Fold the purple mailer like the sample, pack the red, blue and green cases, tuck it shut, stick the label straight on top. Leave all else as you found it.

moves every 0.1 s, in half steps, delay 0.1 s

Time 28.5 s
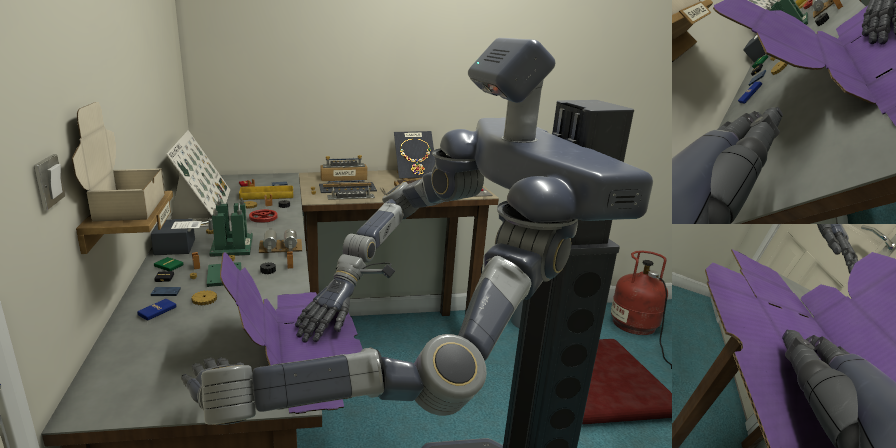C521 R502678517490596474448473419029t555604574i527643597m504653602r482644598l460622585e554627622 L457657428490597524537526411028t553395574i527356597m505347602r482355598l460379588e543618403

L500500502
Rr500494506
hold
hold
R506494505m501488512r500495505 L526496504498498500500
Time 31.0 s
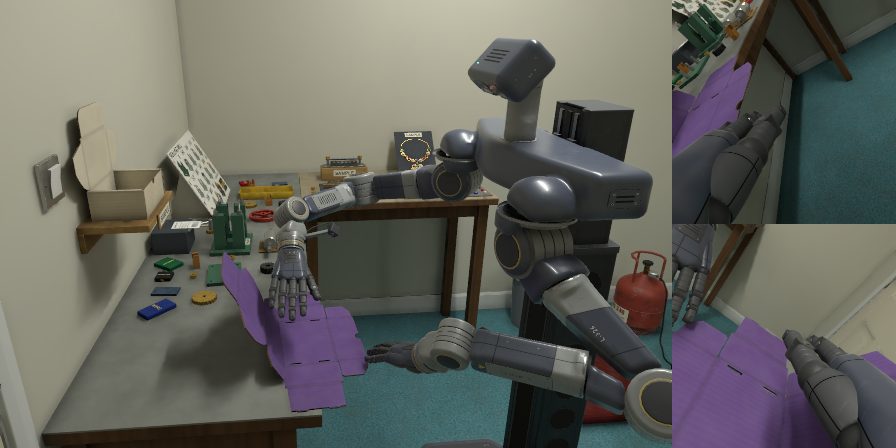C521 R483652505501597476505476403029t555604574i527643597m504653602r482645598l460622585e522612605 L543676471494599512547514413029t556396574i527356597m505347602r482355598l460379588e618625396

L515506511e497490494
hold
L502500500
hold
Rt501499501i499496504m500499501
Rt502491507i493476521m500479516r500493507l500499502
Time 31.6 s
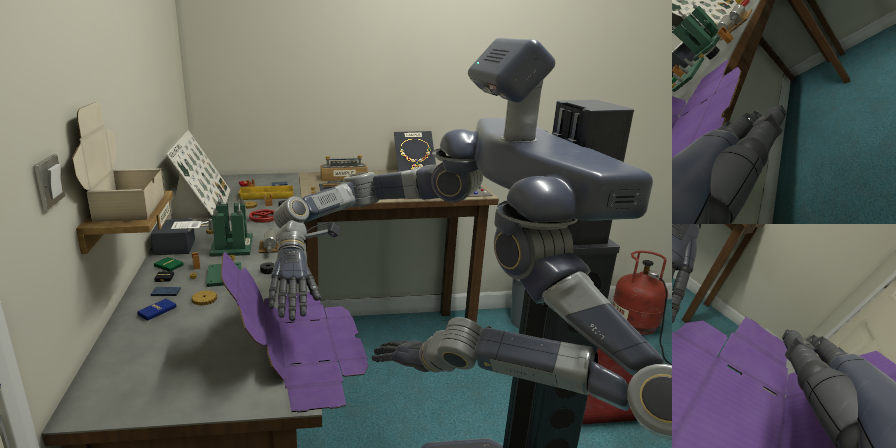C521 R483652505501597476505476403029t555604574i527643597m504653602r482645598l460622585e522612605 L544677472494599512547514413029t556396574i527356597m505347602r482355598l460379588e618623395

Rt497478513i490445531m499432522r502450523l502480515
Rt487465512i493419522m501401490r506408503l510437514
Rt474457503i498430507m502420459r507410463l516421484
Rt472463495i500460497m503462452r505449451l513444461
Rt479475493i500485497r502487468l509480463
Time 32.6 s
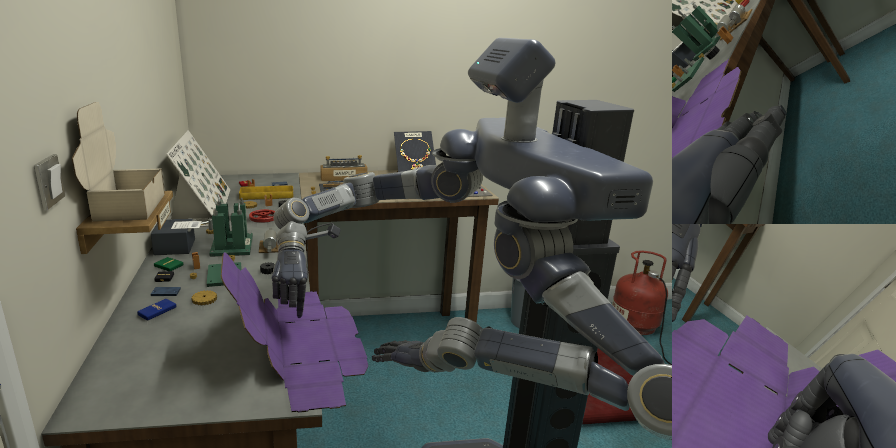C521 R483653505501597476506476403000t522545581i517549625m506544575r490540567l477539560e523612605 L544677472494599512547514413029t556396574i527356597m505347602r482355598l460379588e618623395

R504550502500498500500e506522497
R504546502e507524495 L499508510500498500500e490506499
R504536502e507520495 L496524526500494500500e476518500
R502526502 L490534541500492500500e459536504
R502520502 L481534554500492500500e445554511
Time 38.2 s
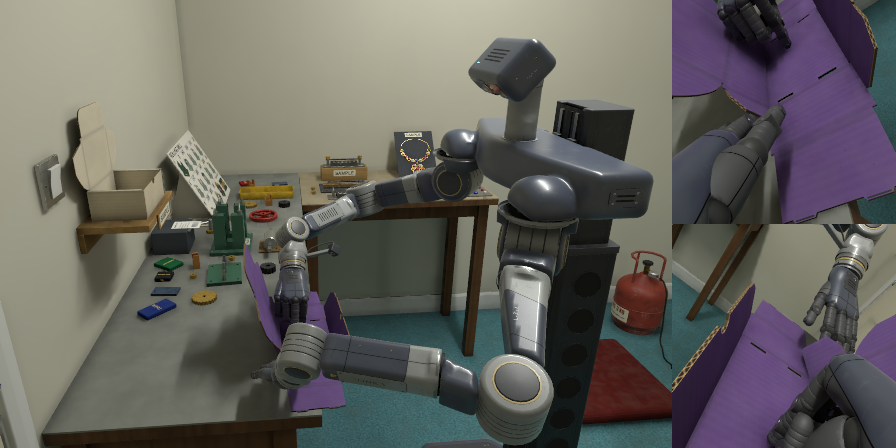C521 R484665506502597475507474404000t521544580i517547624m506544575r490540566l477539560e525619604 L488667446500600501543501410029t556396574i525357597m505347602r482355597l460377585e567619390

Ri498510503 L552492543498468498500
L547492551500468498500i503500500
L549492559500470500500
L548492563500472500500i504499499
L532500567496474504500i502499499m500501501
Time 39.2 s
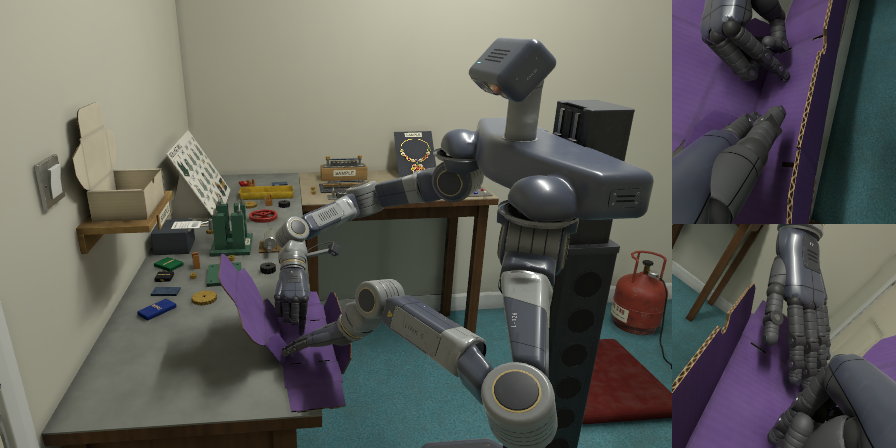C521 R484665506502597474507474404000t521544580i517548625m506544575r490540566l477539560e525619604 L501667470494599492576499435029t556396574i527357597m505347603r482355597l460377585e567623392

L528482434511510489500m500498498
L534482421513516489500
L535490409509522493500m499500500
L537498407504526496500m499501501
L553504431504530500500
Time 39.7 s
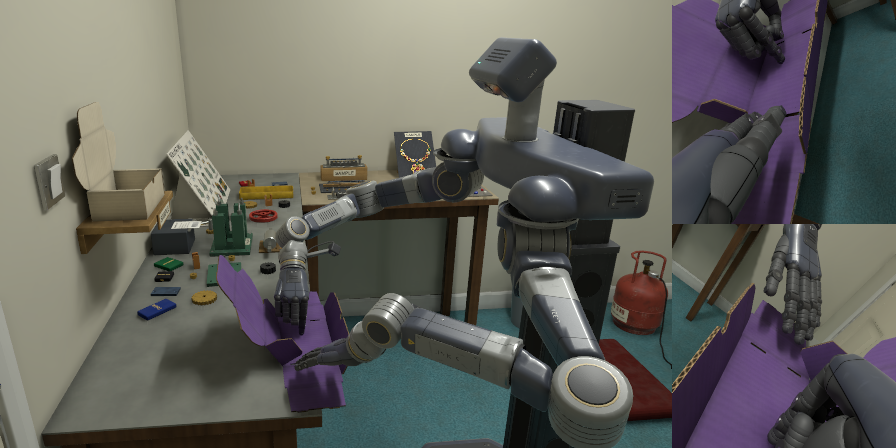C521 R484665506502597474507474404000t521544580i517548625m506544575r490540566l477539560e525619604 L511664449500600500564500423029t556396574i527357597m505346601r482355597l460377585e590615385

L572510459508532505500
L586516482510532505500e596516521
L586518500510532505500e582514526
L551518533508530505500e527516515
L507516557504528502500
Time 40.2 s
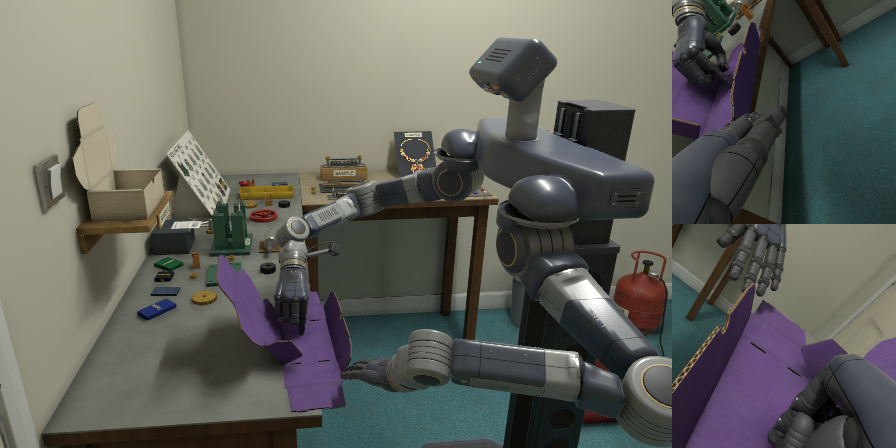C521 R484665506501597474507474404000t521544580i517548625m506544575r490540566l477539560e525619604 L530668446496600509540510409029t556396574i527357597m504346602r482355597l460377585e611619390

L462510537498530498500
L438502500494530497500
L453498491496518498500
L482500496498506500500
hold
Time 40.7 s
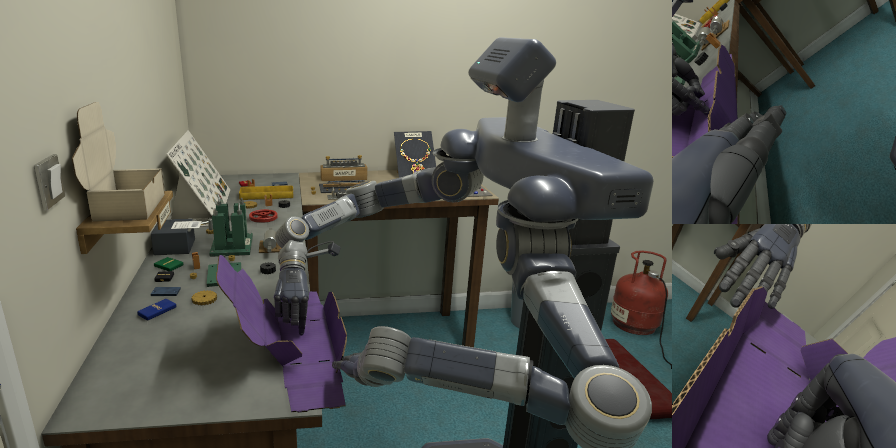C521 R484665506502597474507474404000t521544580i517548624m506544575r490540566l477539560e525619604 L520669450499600507521507402029t556396574i527357597m504346602r483355598l460377585e592620387

L500500500
hold
L494500499500502502500
L474498496497512508500
L452496493495520516500e450490497
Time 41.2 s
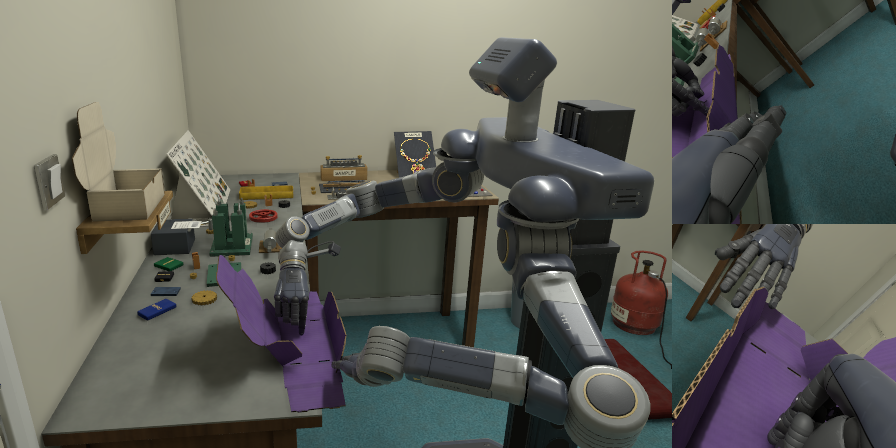C521 R484665506501597475507474404000t521544580i517548625m506544575r490540566l477539560e525619604 L518669449496600506516507402029t556396574i527357597m504346602r483356598l460377585e590620387

L442494495492524519500r498499499
L442494497492526521500
Ri498510502 L444490501492524525500r496499498
L445486507493522527500
L447486511495520528500r496499498
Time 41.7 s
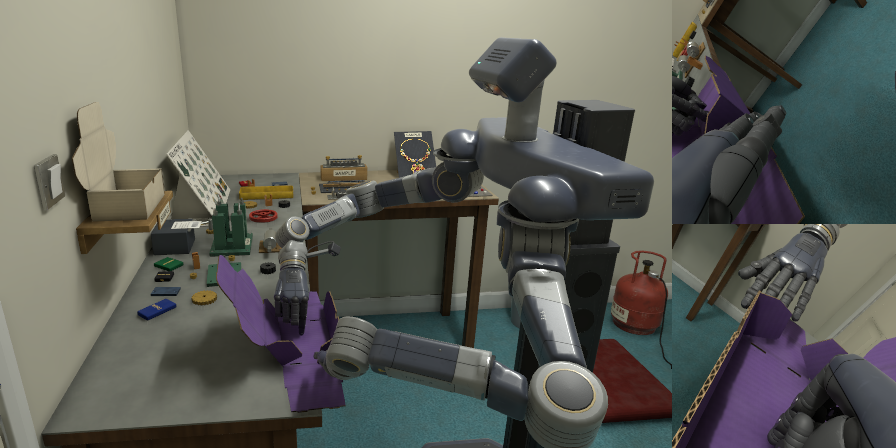C521 R483665506502597475507475404000t521544580i517547624m506544575r490540566l477539560e525619604 L502666449476597502492500400029t556396574i527357597m504346602r483356598l460377585e577619388

Ri498511503 L451488511495520528500r497499499e469496505
L460488516495520530500r499500500e482500504
L472488523497518532500r502500501e493510505
L477488530499516532500
L477490534499516530500m498499499
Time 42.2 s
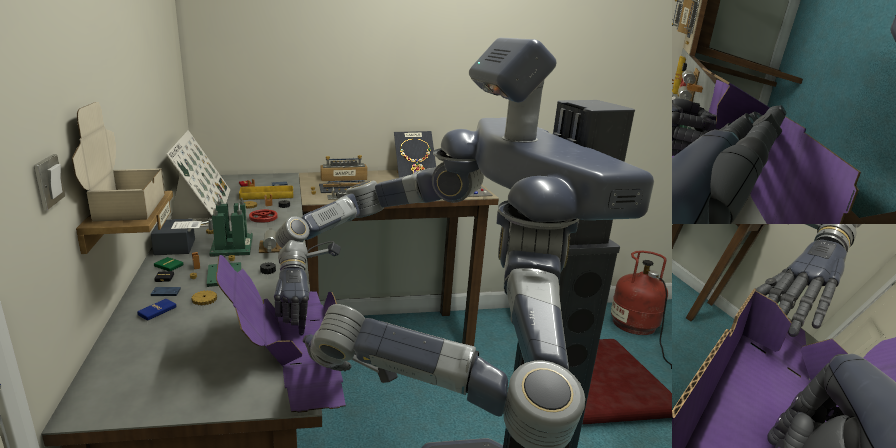C521 R484665506502597474507474404000t521544580i517548625m506544575r490540566l477539560e525619604 L491662455450586506475492403029t556396574i527357597m505347602r482355597l460377585e572621389

Ri498510502 L475498548501516528500
L476506558502516526500
Ri498511503 L485510555500514520500
Ri497514504 L494512540499510510500e483508510
Ri498509503 L504506504500502500500e500496498
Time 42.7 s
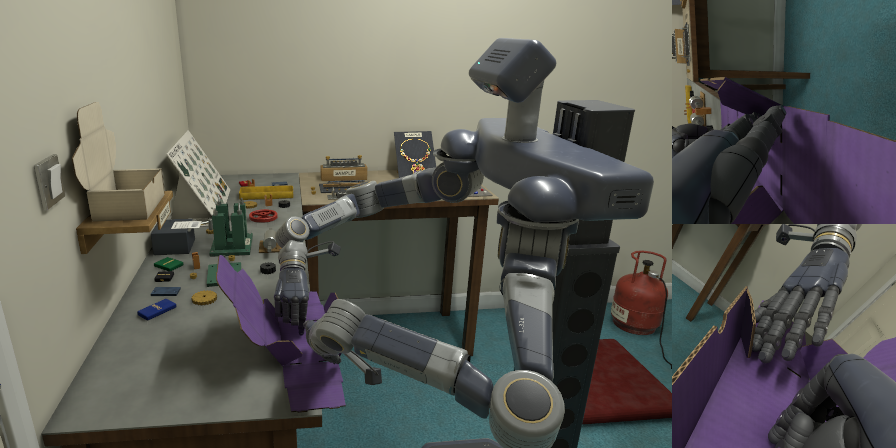C521 R484665506502597474507474404000t521544580i517549625m506544575r490540566l477539560e525619604 L485663468435575514465486407029t556396574i526357597m504346602r482355597l460377585e568626393

Ri498510502 L509498469501492494500m501500500
L515494443501484490500i501499499
Ri499508501 L519492431501480486500
Ri498509502 L522496438502478482500
Ri498510502 L527500452502478480500e532482485
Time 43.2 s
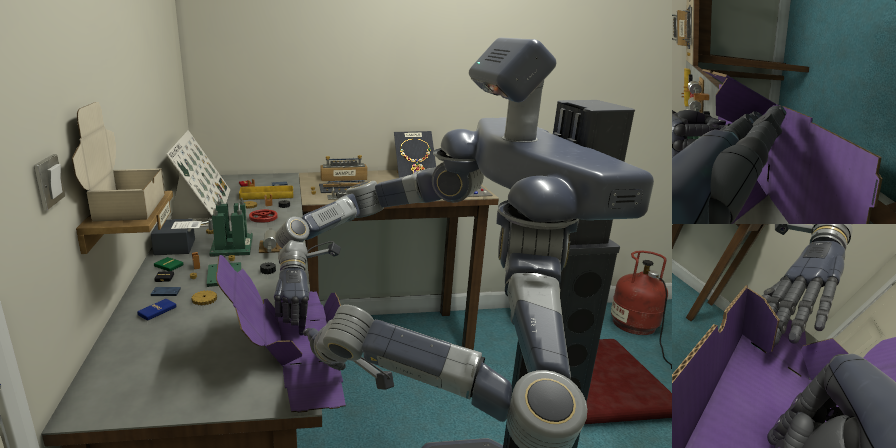C521 R483665506502597475507474404000t521544580i517547624m506544575r490540566l477539560e525619604 L490662454442581506477491403030t556396574i527356596m504346602r482355597l460377585e576624390

Ri498511502 L528502462502476478500
L527502464502476476500
Ri498512502 L527502464504476476500
L527502464504476478500
L527504466504478478500
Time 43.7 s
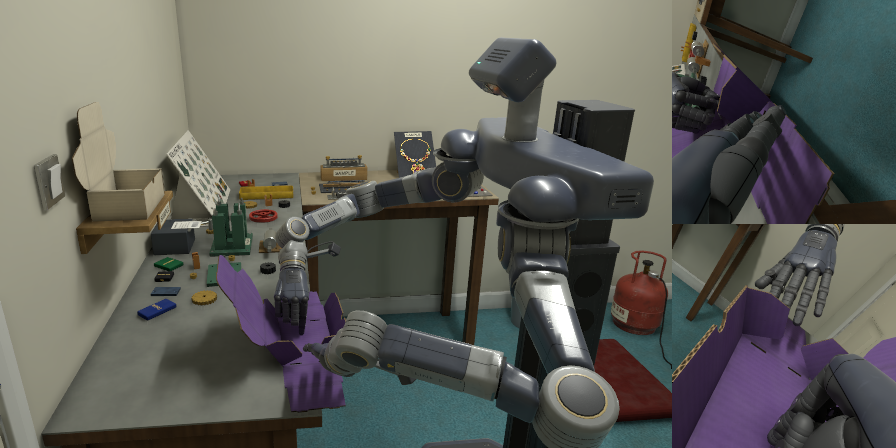C521 R483665506502597475507474404000t521544580i517547624m506544575r490540566l477539560e525619604 L498663444460592498498497400030t556396574i527356596m505346602r482355597l460377585e584621387

Ri498512503 L527504468502478478500
Ri498513503 L521502474502482482500e513484493
L514502481501488488500e511484493
L507502489501494494500
hold
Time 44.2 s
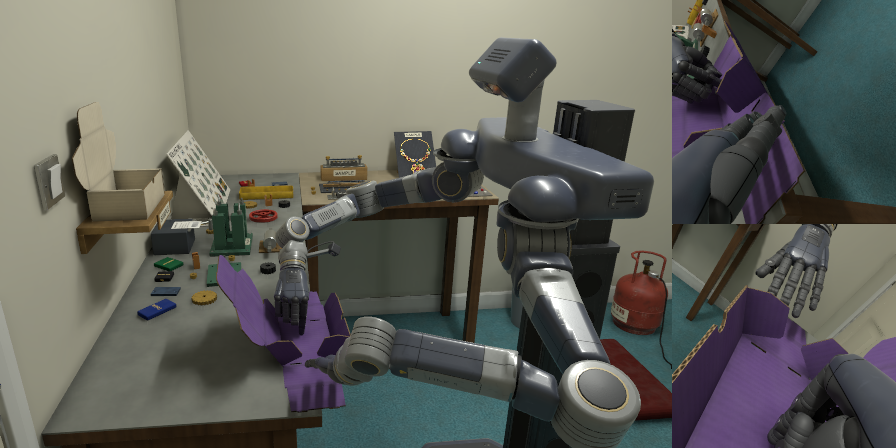C521 R483665506502597475507474404000t521544580i517548624m506544575r490540566l477539560e525619604 L504664438473596495511498401030t556396574i527356596m505346602r482355597l460377585e587617386

hold
hold
L514502499500490500500
L532504497500480500500
Ri497513503 L549506497500472500500
L557506495500466500500
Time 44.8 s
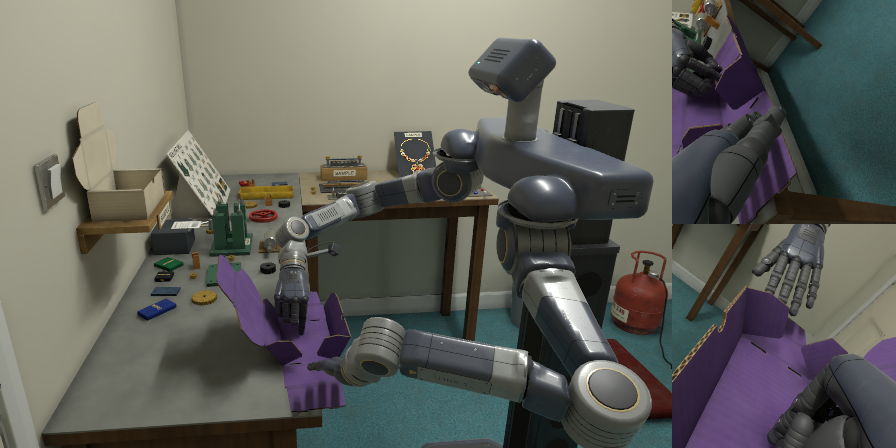C521 R483665506502597475507474404000t521544580i517548624m506544575r490540566l477539560e525619604 L507664438474596493519497402030t556396574i527356596m505346602r482355597l460377585e592618386

L559506496502464500500
L559506496502464498500e586498522
L551506495500470498500
Ri498512503 L541504496500476498500
L534504497500478500500e541434494
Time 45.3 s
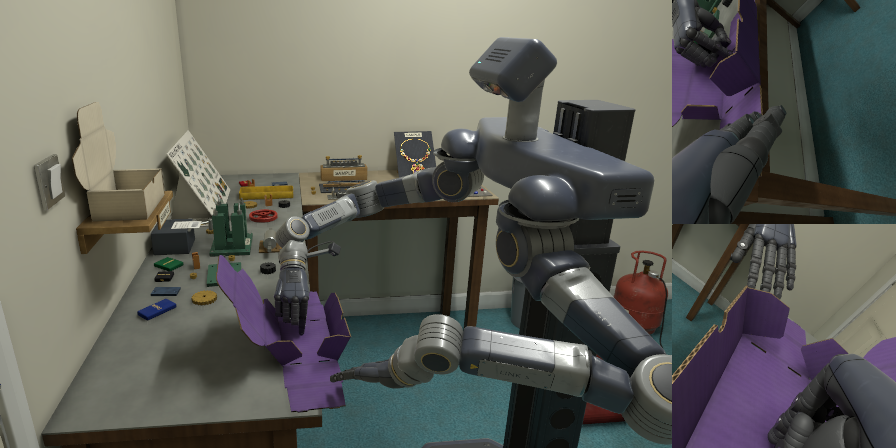C521 R484665506502597475507474404000t521544580i517549625m506544575r490540566l477539560e525619604 L523666436478596485550498414030t556396574i527356596m505346602r482355597l460377585e618619393

L541510494500474500500e523346468
Ri498511503 L553516491500468498500e509322473
Ri498510503 L539534494500474498500e491396487
Ri498511503e499508494 L510558499502488500500e475486490
Ri498511503 L480554496e458516482
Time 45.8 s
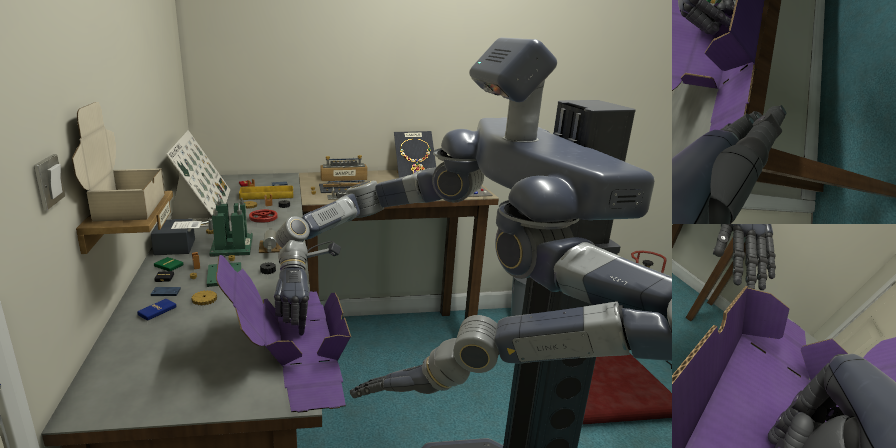C521 R484665506501597474507474404000t521544580i517549625m506544575r490540566l477539560e525619604 L534670434483597480569497427030t556396574i527356596m505346602r482355597l460377585e620590388

Ri498510502 L460526494e446514481
Ri498510502 L454500494e449502483
L462484494498500502500r500499499e465490489
Ri498511503e500506496 L478472494496502504500e482478494
Ri498512503 L490462497496504504500r500500499
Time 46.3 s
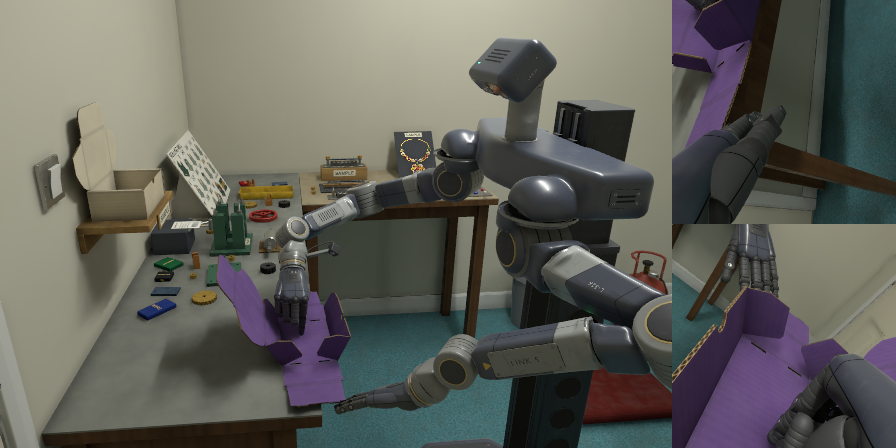C521 R483665506502597475507474404000t521544580i517548624m506544575r490540566l477539560e525619604 L526676433483597480569498428030t556396574i527356596m505346602r482355598l460377585e609592384

L492454503501506508500r500500499
Ri498511503 L487452511509510513500e495440506
L478452520513516511500r500500499e494460503
L471452531516522505500m499500500e490500499
Ri498509502 L468452545514524499500r500500501e477518492
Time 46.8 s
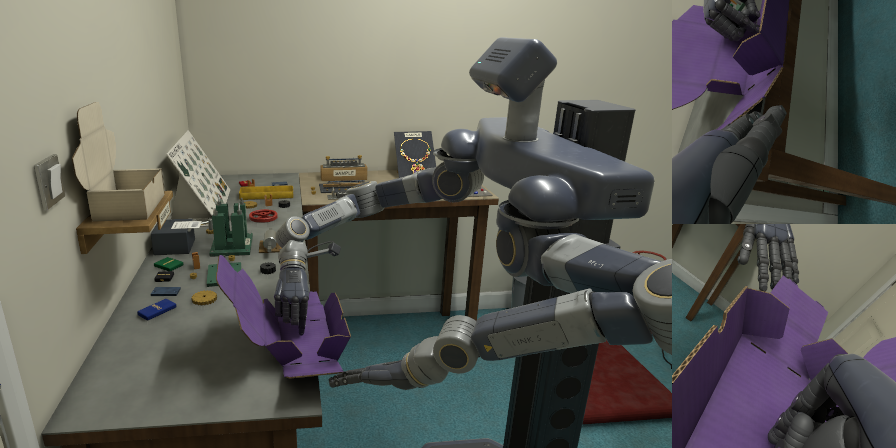C521 R484665506502597474507474404000t521544580i517548625m506544575r490540566l477539560e525619604 L522664435474595485563505423029t556396574i527356596m505347602r482355596l460377585e607580384

L468458561511522491500r500500501e441504486
L473470570510518481500m500499498e413498488
Ri498510503 L479488568509508473500e400490495
Ri498509503 L488502561507500471500e405488501
Ri498510503 L493508548506498474500e425490505
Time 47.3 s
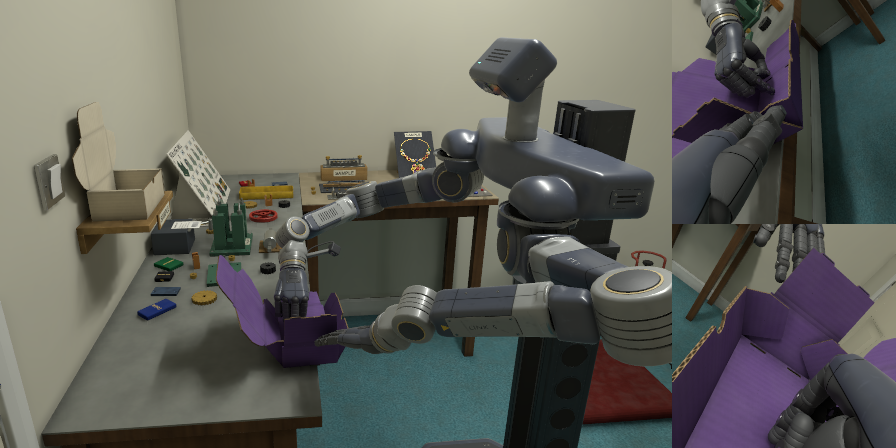C521 R483665506502597474507474404000t521544580i517548624m506544575r490540566l477539560e525619604 L514655453487599500551507414029t556396574i527356596m503348602r482355598l460377585e584580382

Ri498509502 L495506530504500482500m501500500
L499504512501500490500
L501504494500500500500m501500501
Ri498511502 L501502470497504510500
Ri498512502 L504502442495508516500
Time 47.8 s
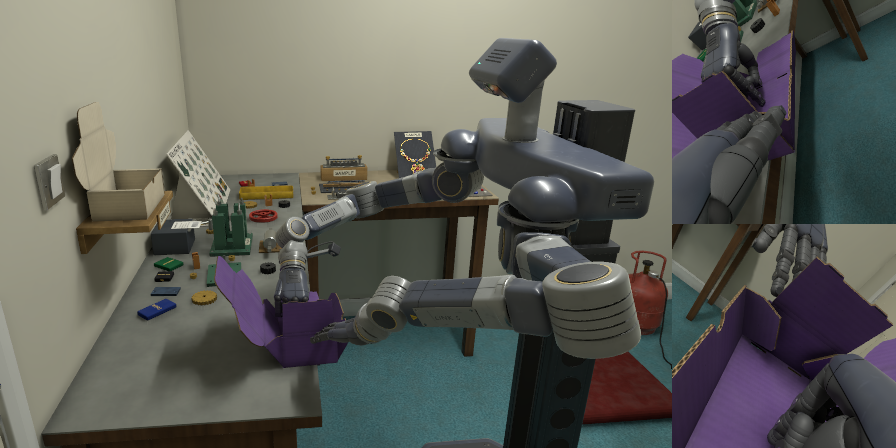C521 R483665506502597474507474404000t521544580i517547624m506544575r490540566l477539560e525619604 L514656458496600503551505414030t556396574i527356596m504345600r482355598l460377585e582581382

L506502414495510516500e587538494
L505502400495510512500e582538500
Ri498512503 L502498396497510508500e566538502
Ri498513503 L495482409502512500500e532526503
Ri498512503e498508496 L484444440509512489500m500501500e488496499
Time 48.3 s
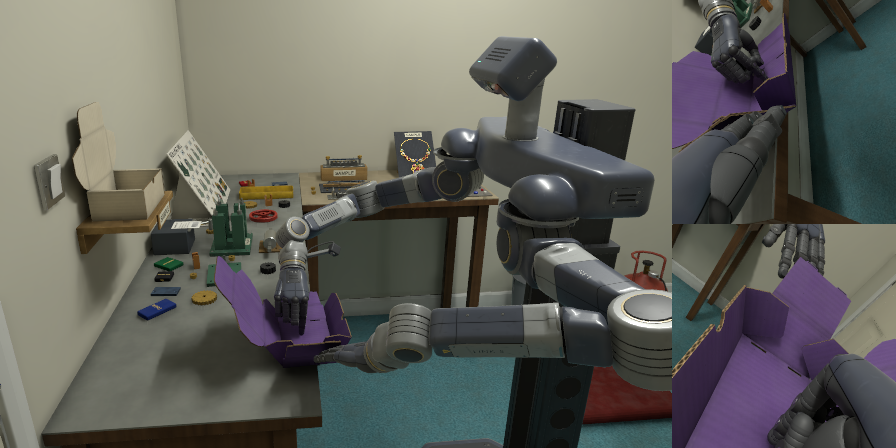C521 R484665506501597474507474404000t521544580i517548624m506544575r490540566l477539560e525619604 L515655433486599501542508410030t556396574i527356596m505346602r482355598l460377585e601591382

L470416481513514485500e450474495
L460414524511516487500e430464495
L457430556507516491500
L457446576503514494500
L461460577500512498500e425472509
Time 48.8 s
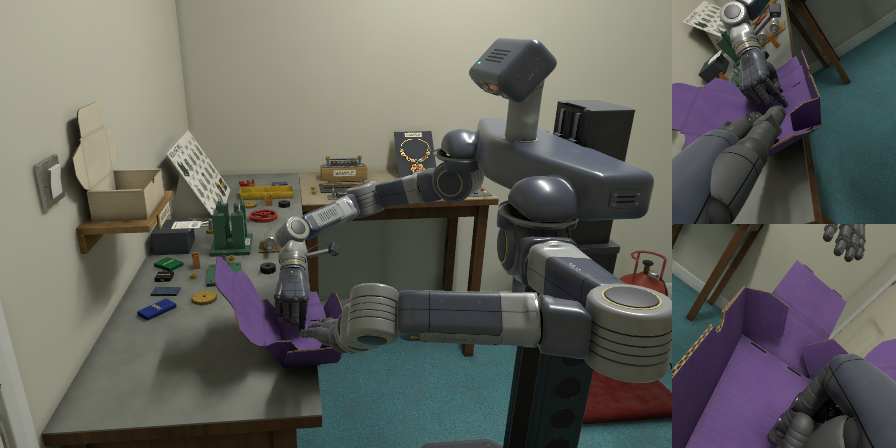C521 R483665506502597475507474404000t521544580i517548625m506544575r490540566l477539560e525619604 L507637434496599512532512406029t556396574i527356596m505347602r482355598l460377585e587586381

L470472561500510500500
L482482538500506502500
Ri498511502 L492492517
hold
hold
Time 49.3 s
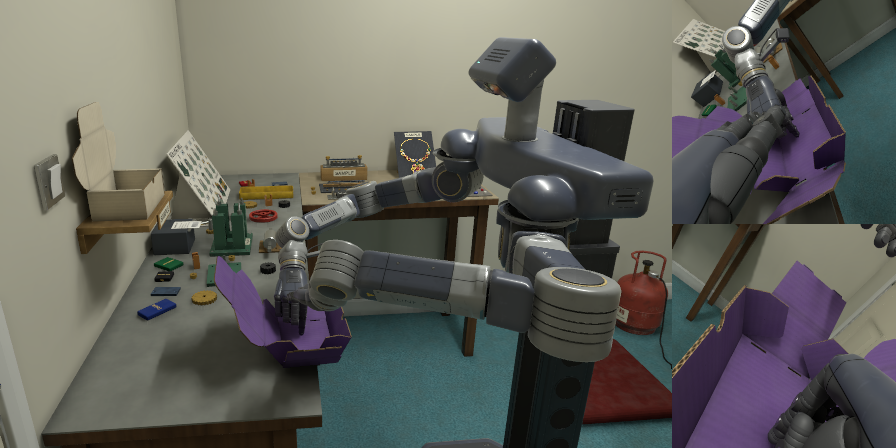C521 R484665506502597474507474404000t521544580i517548625m506544575r490540566l477539560e525619604 L500630448497599512524512404029t556396574i527356596m505347602r482355598l460377585e574581383

Li500501500
Ri498512503 Lt501502502i497507508m499504505
Lt501512508i491533525m498529519r500515513l500504504
Lt495525513i490566531m499581516r503560522l504534519
Ri498511503 Lt484537510i494576520m502600477r506595494l513572507
Lt471544500i499558504m503572456r507582454l516575475
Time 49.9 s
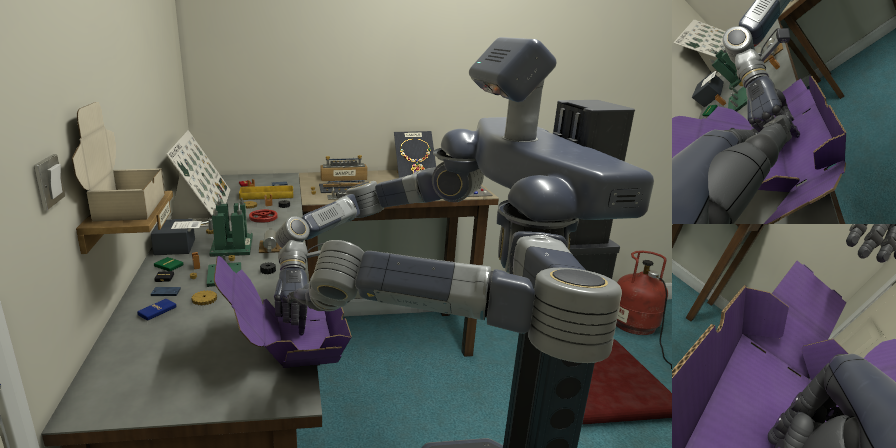C521 R484665506502597474507474404000t521544580i517548625m506544575r490540566l477539560e525619604 L500630448497599512525512404000t552413586i517404627m503408624r485397620l463399601e574581383

Lt474535494i500529497r500541451l509547459
Ri498509502 Lt483521495r500507473l506513471
Lt494508496i500504499m500501494r501501493l503501490
Lt496504498i501504499m500500495r501500496l501500495
R502504502i498510503 Li501504499m500500496l501499496
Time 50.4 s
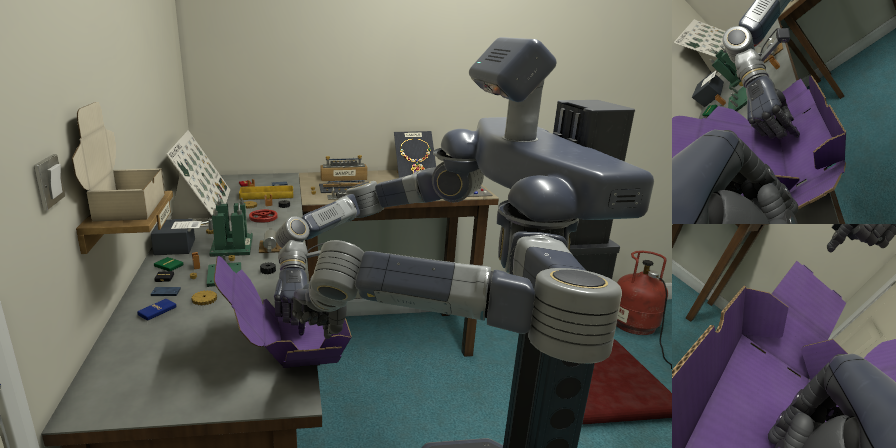C521 R483665506502597474507474404000t521544580i517549624m506544575r490540566l477539560e525619604 L500630448497599512525512404000t524454581i517448626m506457577r489460568l477462563e574581383

R503482506i498509503 L500500502i500504499
R503450506i498507502e495470512 L495500516
R505424513i501496499e494454518 L491498535502500500500
R501420528i501492498 L484500559504500500500
R496428544 L475502576504500502500e440500518
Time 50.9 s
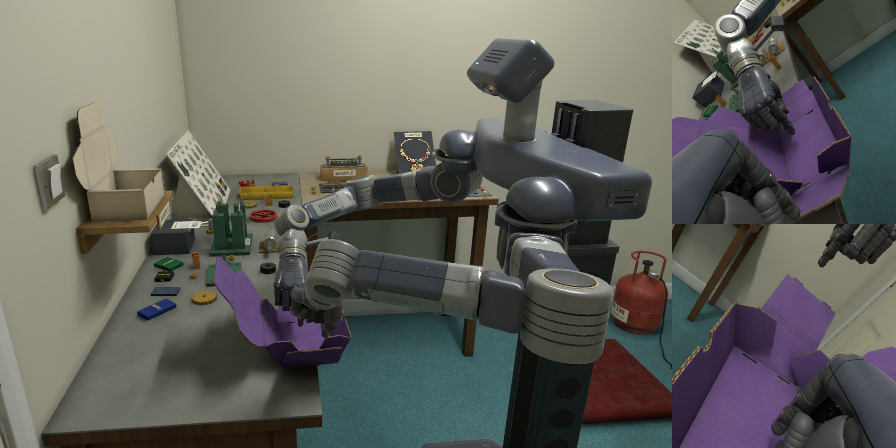C521 R484653508501597476507476403000t521544580i516555627m506544575r490540566l477539560e524611608 L498630453497599513525513404000t521456580i517452625m506457575r490459566l478461560e569582385

R486448565i501494498 L470504588506500503500e433496524
R478472584 L469504590506500503500e431502528
R473486594 L472516586506500503500e433512530
R469492593502498500500 L477532578506500503500e439518530
R459502589506498501500 L484548567506500503500e449526527
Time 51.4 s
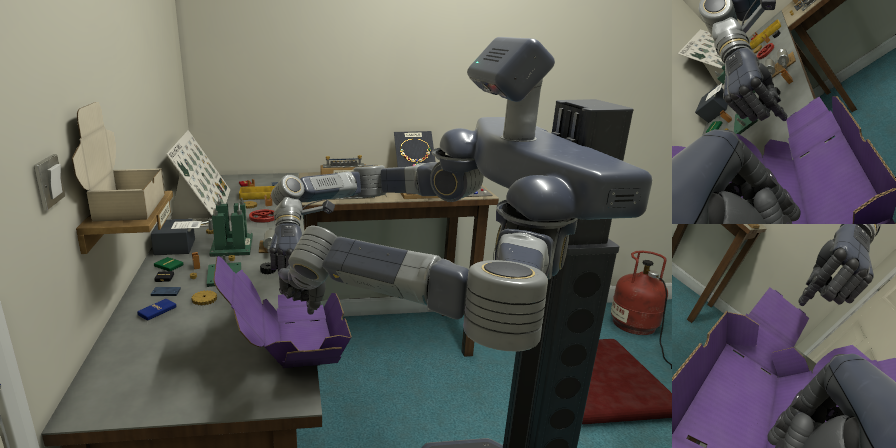C521 R478643529501597476507476403000t521544580i517548624m506544575r490540566l477539560e531608616 L490633476496598518524518405000t521456580i517452625m506457575r490459566l478461560e551583392

R448512579508500501500 L489562555506500503500e458536524
R441524571512500499500 L491570547506500503500
R436530562514498501500 L494570542506500503500
R434532558514498501500e459480464 L497558534
R434532556516498502500 L500542524
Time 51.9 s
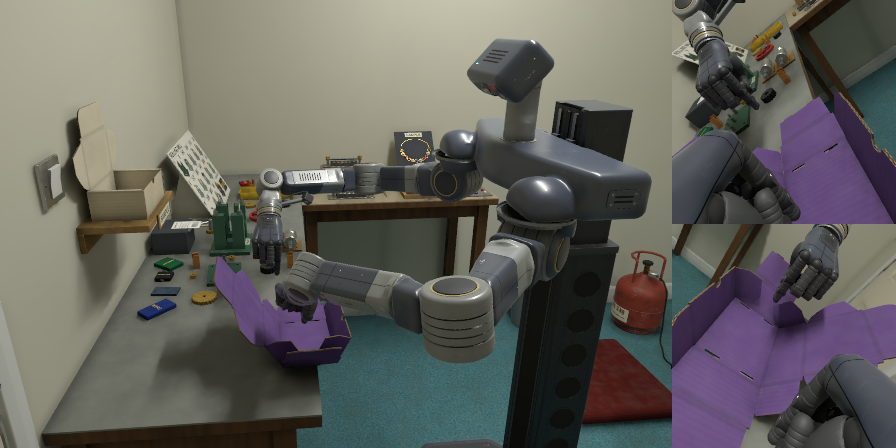C521 R462649550501599484508484402000t521544580i517548624m506544575r490540566l477539560e525605611 L486651491495597523523523406000t521456580i517452625m506457575r490459566l478461560e542594398

R447526547514498501500 L501522512502498500500
R465520533510500501500
R482510518 L502500498500500502500
R495502506502500502500
R502498500
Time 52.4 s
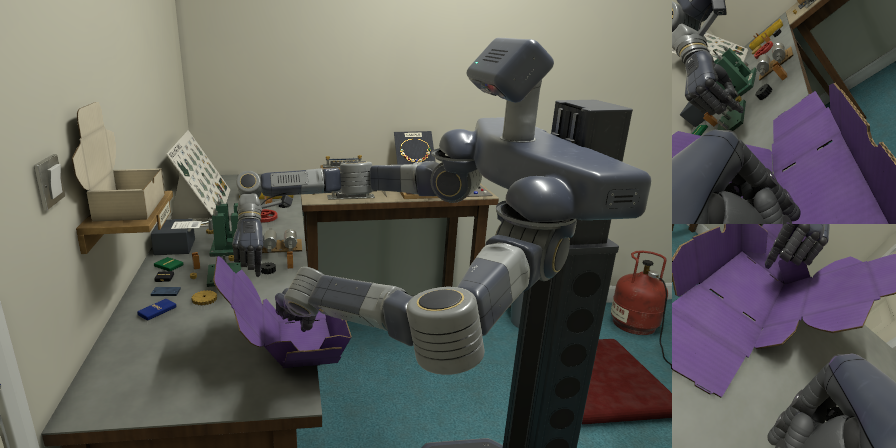C521 R451655559501600493509493401000t521544580i517548624m506544575r490540566l477539560e519603605 L486655493494597523524524406000t521456580i517452625m506457575r490459566l478461560e541596398

hold
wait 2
L502498498
L504496498
hold
L502498500
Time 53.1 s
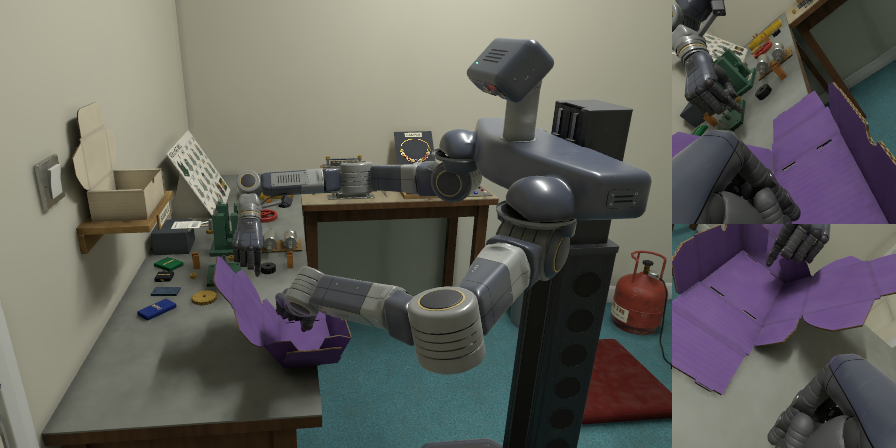C521 R451654559501600493509493401000t521544580i517548624m506544575r490540566l477539560e519603605 L486655493494597523524524406000t521456580i517452625m506457575r490459566l478461560e542596398

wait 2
Rt501501501i500503501
Rt510510506i498524505m500500511r500499504
Rt524526508i500558499m498518539r499504526l500499511
Rt530538503i504580480m497567548r496540552l494515536
Rt525543492i508568469m499599520r493592534l485557540
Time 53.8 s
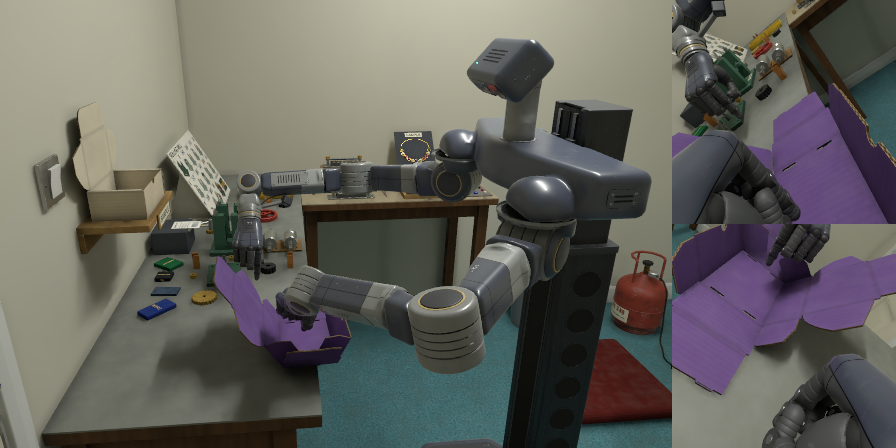C521 R451654559501600493509493401000t538560590i516589628m505551604r490540584l478538567e519603605 L486655493494597523524524406000t521456580i517452625m506457575r490459566l478461560e542596398

Rt513536484i509538474m501588486r494598502l480579514
Rt500524485i507513487r497563478l487565488
Rt495511491i504504495r499521484
Rt496502499m500504496r499505493l502510491
R502506500t499500501r500503496l502504497 L502508500
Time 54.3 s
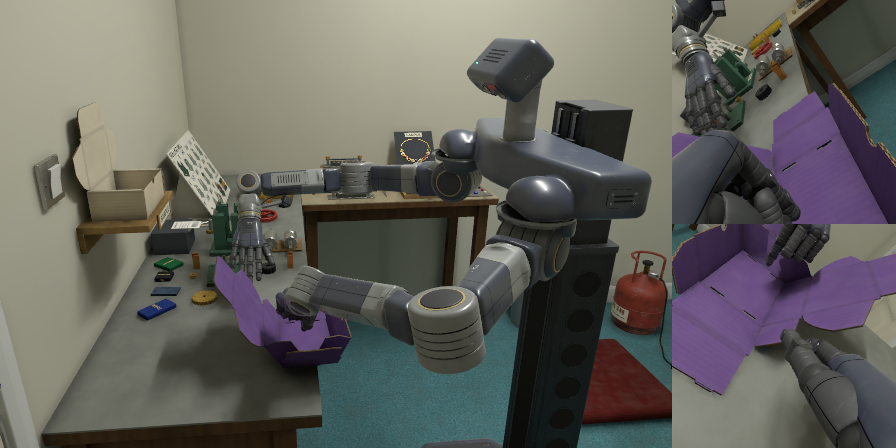C521 R451654559501600493509493401028t555605573i527643598m505652603r483642602l459620588e519603605 L486655493494597523524524406000t521456580i517452625m506457575r490459566l478461560e542596398

R500528498r500503496 L504528500e498518504
R501548490 L504544500e497528506
R506562476500502500500l500501499 L504546498e500528504
R520556464502504500500t501500500l499501498 L504540498
R540532458502508500500 L502532498500498500500
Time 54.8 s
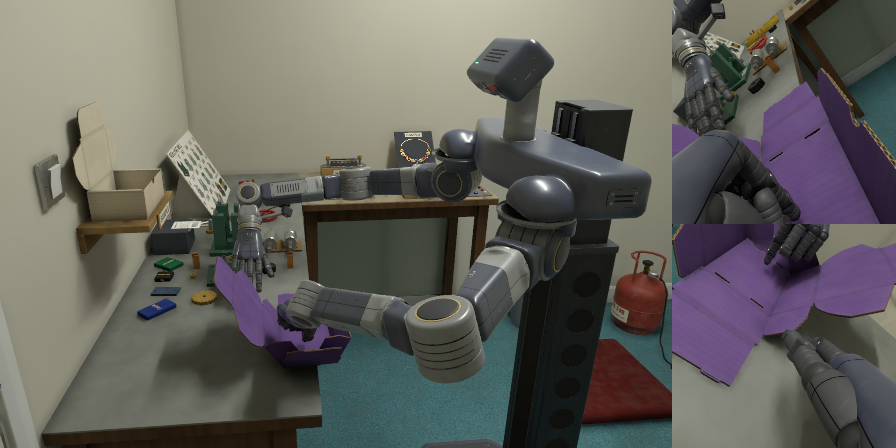C521 R452666556501600493508493401029t556604574i527643597m505653602r483642601l460623585e520609603 L487664493494597523524524406000t521456580i517452625m506457575r490459566l478461560e542602399

R559508467504514500500t499500500e542510548 L502524498
R574498487506520501500t497501500l500501499e556500564 Li500498501
R577492497508524501500e566494567
R575490493506528501500t499500500e565492558 L502524498i500497501
R570488483504532498500t501499500l500501498e556486547
